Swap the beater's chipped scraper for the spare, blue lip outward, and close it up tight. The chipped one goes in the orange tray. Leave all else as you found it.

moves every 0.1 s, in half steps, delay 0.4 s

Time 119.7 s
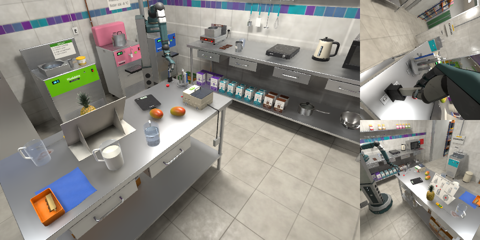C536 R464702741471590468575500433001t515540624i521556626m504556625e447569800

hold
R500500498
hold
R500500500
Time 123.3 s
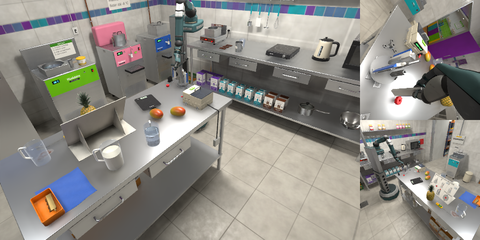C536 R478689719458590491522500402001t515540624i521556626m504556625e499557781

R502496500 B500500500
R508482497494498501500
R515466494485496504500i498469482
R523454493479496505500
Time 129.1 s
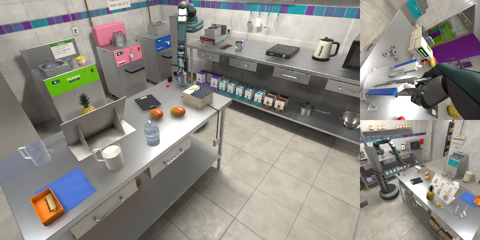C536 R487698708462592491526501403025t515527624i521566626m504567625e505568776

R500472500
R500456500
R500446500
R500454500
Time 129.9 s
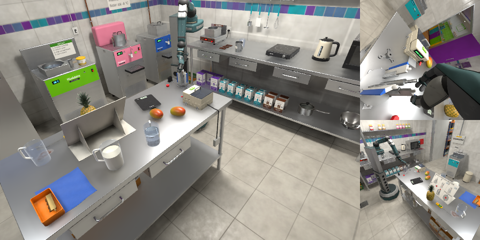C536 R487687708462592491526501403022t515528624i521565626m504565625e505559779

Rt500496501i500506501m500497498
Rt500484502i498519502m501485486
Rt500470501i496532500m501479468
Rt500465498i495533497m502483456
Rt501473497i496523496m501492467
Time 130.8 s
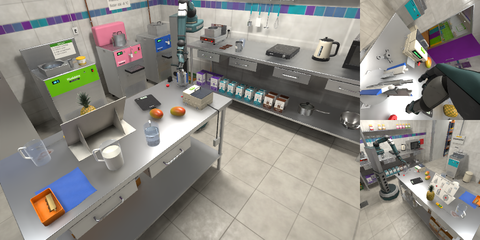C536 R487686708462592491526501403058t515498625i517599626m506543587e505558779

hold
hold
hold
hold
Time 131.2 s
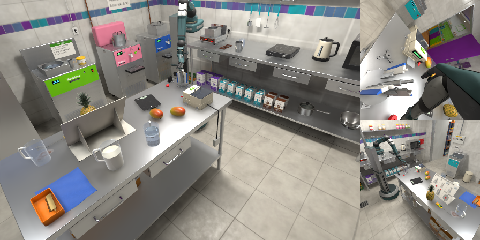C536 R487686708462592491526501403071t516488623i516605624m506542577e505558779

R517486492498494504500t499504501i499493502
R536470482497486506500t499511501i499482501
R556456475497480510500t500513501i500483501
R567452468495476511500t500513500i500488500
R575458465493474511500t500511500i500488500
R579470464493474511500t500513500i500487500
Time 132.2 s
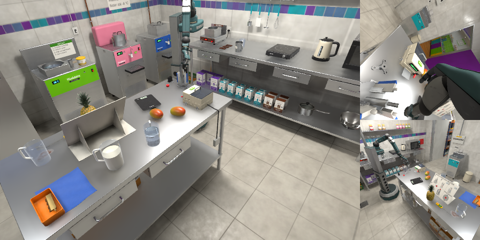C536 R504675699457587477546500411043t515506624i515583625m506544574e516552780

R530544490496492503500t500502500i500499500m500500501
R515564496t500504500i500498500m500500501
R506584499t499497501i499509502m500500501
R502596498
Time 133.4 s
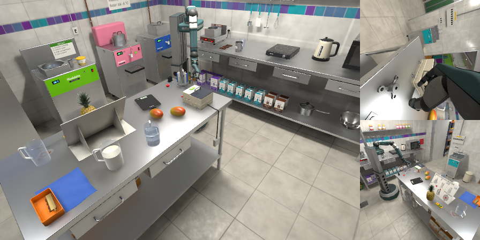C536 R521709690454581463563500422023t515520625i515573626m506544574e524588771

hold
hold
R500518498
R500536498
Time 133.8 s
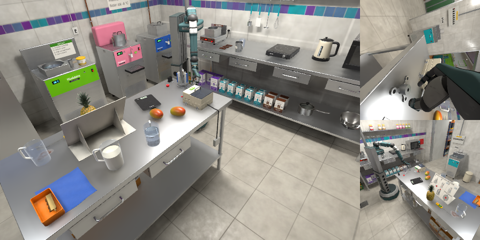C536 R521717690454581463563500422023t515520625i515573626m506544574e524594771

R500540500
R502532500
R502518500
hold
hold
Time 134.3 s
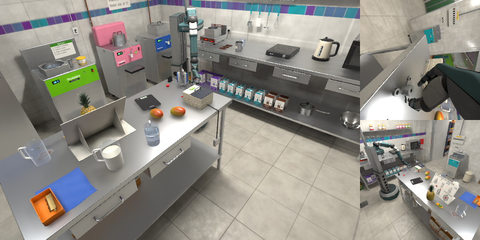C536 R521720690454581463563500422023t515520625i515573626m506544574e524598772

Rt500507500i500494500
Rt500513500i500488500
Ri500487500
Rt500504499i500496499
Rt501508497i501492497m500500497
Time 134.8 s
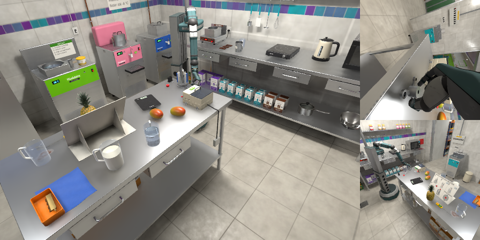C536 R522725690455581463563499422023t515520625i515573626m506544574e524603772

Rt502515494i503485494
Rt502517494m500500497
Rt501519495i502483495m500500497
Rt501515496i501486496m500500497
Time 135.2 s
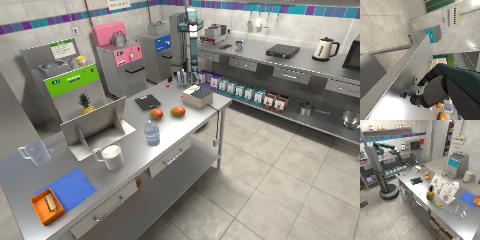C536 R522724690455581463563499422013t515527625i515566626m506543574e524603772

Rt500509498i500491498m500500497
Rt500507498i501493498m500500497
R500496500m500500497
R500480502m500500497
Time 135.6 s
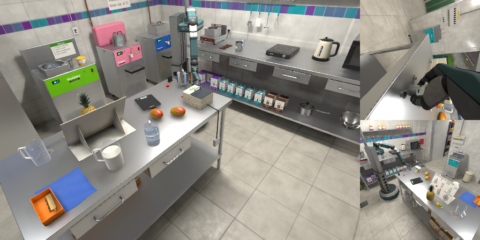C536 R522725690455581463563499422011t516529624i516565625m506544571e524603772

R500462502m500500497
R498440502
R494424503t500510498i501491498m500501498
R489410507t501512497i502489497
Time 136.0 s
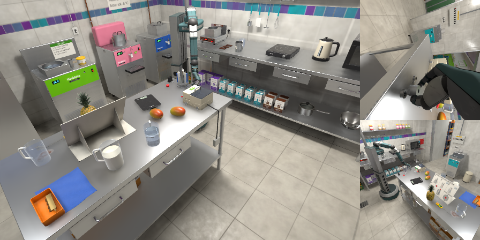C536 R522724690455581463563500422011t515528624i515565625m506544567e524602772

R489400509t501513497i502487497
R487396508502502500500t501515496i502485496
R485396510t501517495i502483495
R485398510500502500500i502483494
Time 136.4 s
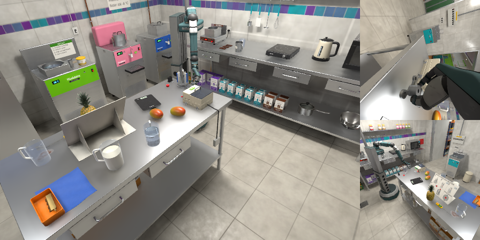C536 R521713690454581463563499422011t515528624i515565625m506544564e524590771

R485402508500502500500
R482420512502504500500t502517495
R478442517502504500500
R462468529500508500500
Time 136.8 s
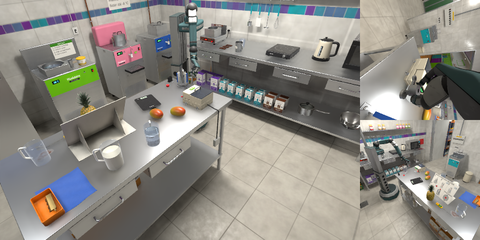C536 R519689693454581463562500421011t515529624i516565625m506545563e523564775

R447486540500510500500
R440496547500512500500
R437500549500512500500
R444502543500510500500
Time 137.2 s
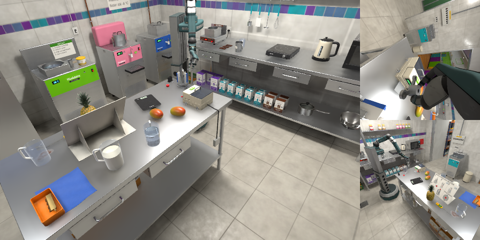C536 R516674695453581465560500420011t515529624i515564625m506545563e521553780

R453506536502510500500
R467514524
R480522514500504500500
R491516507
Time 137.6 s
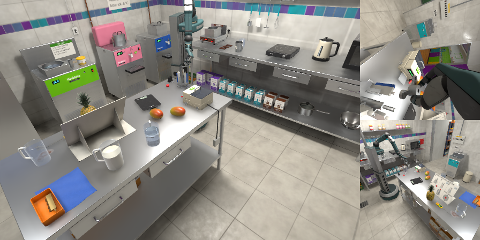C536 R504673705451581468554499416011t515529624i515564625m506545563e516548782

hold
hold
hold
R500500500
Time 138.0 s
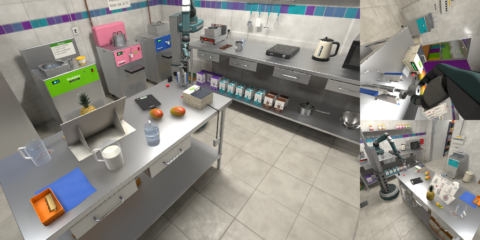C536 R497676711449581471549500413011t515529624i515564625m506545563e511550782

R498506500
R496516499
R496524499502502498500
R498528500505506493500
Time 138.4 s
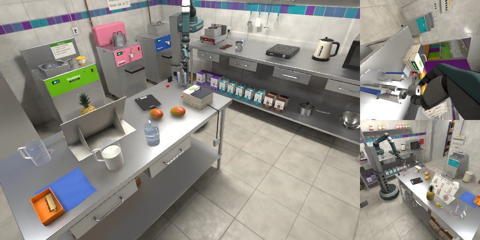C536 R497676711449581471549500413011t515529624i515564625m506545563e511549782

R500528498505510489500
R500528498503508490500
R500526500503506494500
R502526500
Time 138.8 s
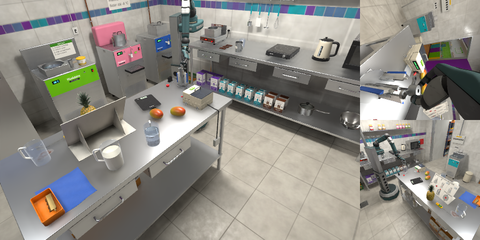C536 R496679711449581472548500412011t515529624i515564625m506545563e511552781

R502518500
R502508500
hold
hold
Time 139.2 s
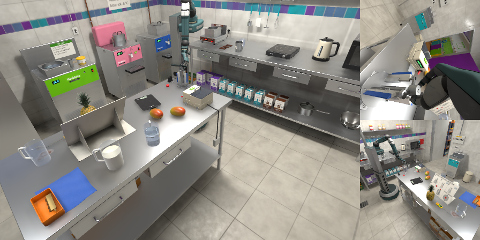C536 R496686711453585478543500410011t515529624i515564625m506545563e510557779

Rt501514496i502488496
Rt500505499i501496499
Rt500499500i500501500
Rt500497500i500503500
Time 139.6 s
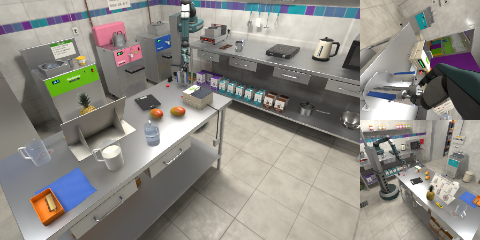C536 R496688711453586478543500410011t515529624i515564625m506545563e510559778

Rt501495500i500505500
Rt501490500i500510500m500499505
Ri500508500m500498507
Rt500495500i500505500m500498508
Rm500500506
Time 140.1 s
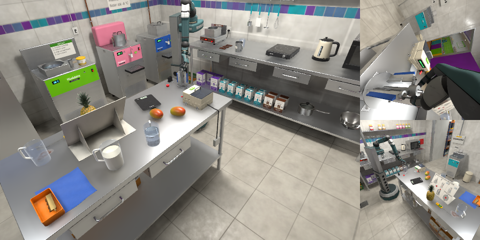C536 R496688711453586478543500410016t515526624i515568625m506545563e510559778

Rm500501504
R500496500m500501503
R498478500
R492460501500502500500
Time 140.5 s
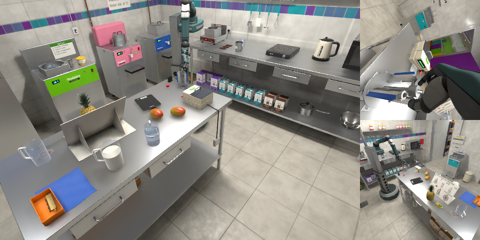C536 R496688711453586478543500410026t515518624i515575625m506543571e510559778

R478460501500504500500
R462470499500506502500
R436486496499508504500
R414496493498512504500
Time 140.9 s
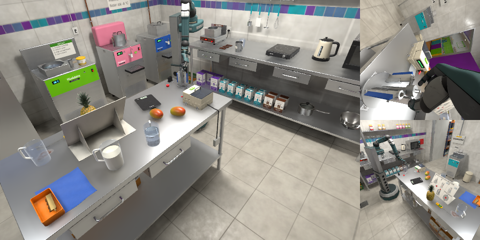C536 R496685711453586478543500410026t515518624i515575625m506544574e510557779

R402500494498514504500
R398502495497514506500
R408504496497512506500
R426510497499508506500
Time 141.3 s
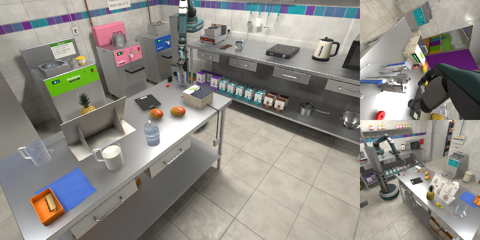C536 R485680710451585480538500408026t515518624i515575625m506544574e506553781

R452528498499506504500
R472548500
R486572500
R494588499500500502500
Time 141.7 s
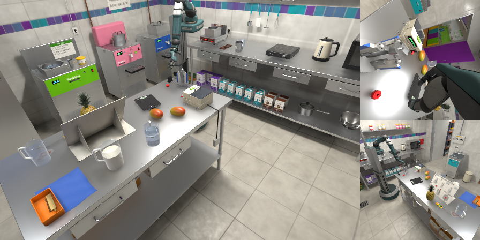C536 R465681709446583483529500404026t515518624i515575625m506544574e497556783

R498594500
R500588502498498502500
R500578502
R500566500
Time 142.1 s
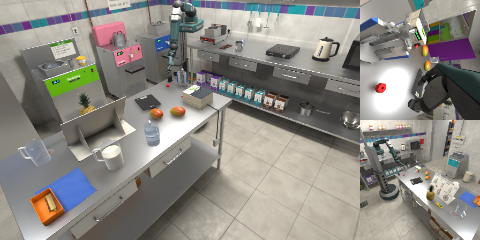C536 R460693709445582485527500404026t515518624i515575625m506544574e492566780

R500552500
R500540500
R502524500
R502508500
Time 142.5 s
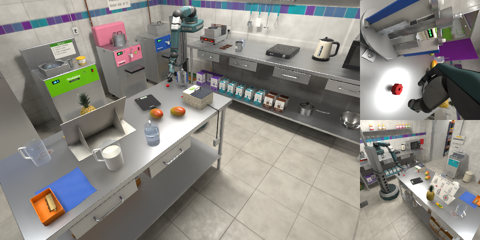C536 R459711709444581484527500404026t515518624i515575625m506544574e491583778

R502500500500500500500
R500498500
R500502500
R500518498
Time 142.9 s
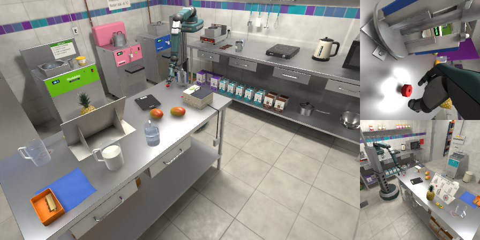C536 R459718709444581484527500404026t515518624i515575625m506544574e491592777

R500534498
R500538500
R500532500
R500518500
hold
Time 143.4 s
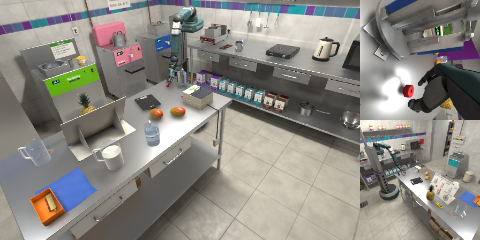C536 R459721709444581484527500404026t515518624i515575625m506544574e491594778

hold
hold
Rt500512500i500489500
hold
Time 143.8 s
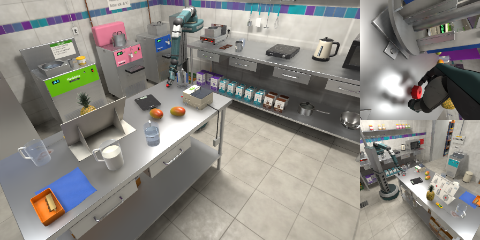C536 R459726709444581484527500404026t515518624i515575625m506544574e491601778

Rt500507500i500492500
Rt500503499i500498499m500500499
Rt500508498i501493498m500500497
Rt501512497i502489497
Rm500500497
Rt501513497i501488497m500500497
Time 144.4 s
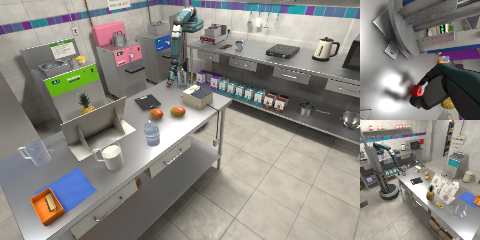C536 R459726709444581484527500404016t515525625i515569626m506544574e491601778

Rt501512497i501488497m500500497
Rm500500497
Rm500500497
R500490500
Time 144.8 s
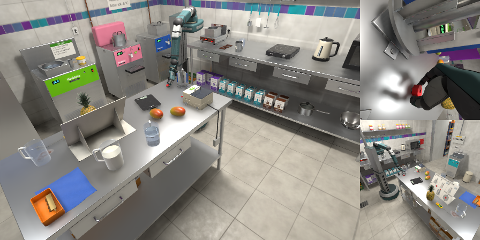C536 R459726709444581484527500404014t515527624i516568625m506544571e491601778

R500470500m500500497
R502448500
R502428500m500500497
R502412500
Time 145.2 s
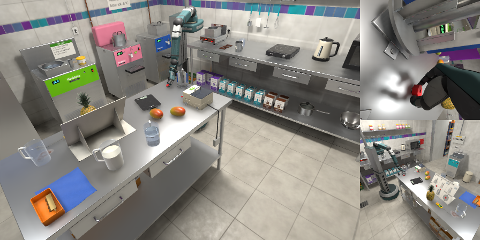C536 R459726709444581484527500404014t515527624i515568625m507544568e491601778

R502400500
R500394500m500501499
R500390500500500500500
R502396502
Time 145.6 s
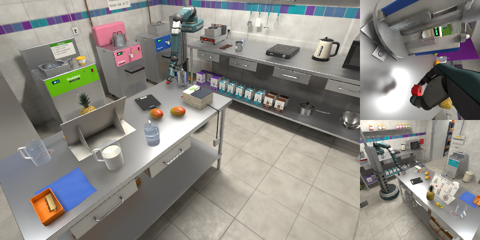C536 R459716709444581484528500404014t515527624i515568625m507544565e491590777

R504406502502498500500
R514428502502496500500
R530456502500494500500
R554478503500490500500
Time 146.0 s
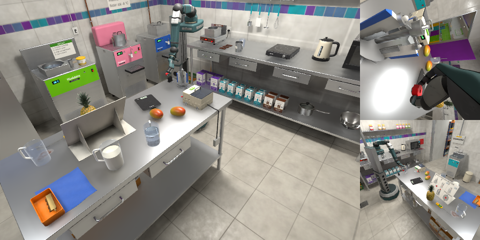C536 R460691709444581483528499404014t515527624i515568625m507545563e493564781

R578492504500486500500
R592498506500484500500
R592502508500484500500
R582500506500486500500
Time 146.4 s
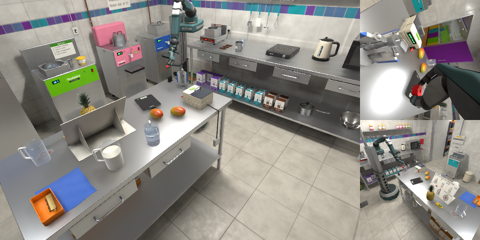C536 R464678709444581482530500405014t515527624i515568625m507545563e496555783

R572500503500488498500
R560500502500490498500
R548502504500490500500
R532500502
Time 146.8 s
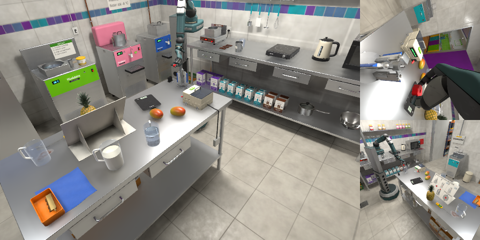C536 R482677710446581476541500409014t515527624i515568625m507545563e504552783

R516500500
hold
hold
hold
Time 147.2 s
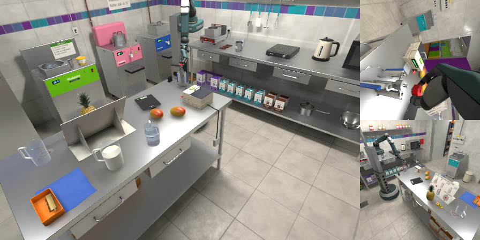C536 R494677711448581471548500412014t515527624i515568625m507545563e510550782

R499506504
R497514506
R498518504
R500518502
R500516500
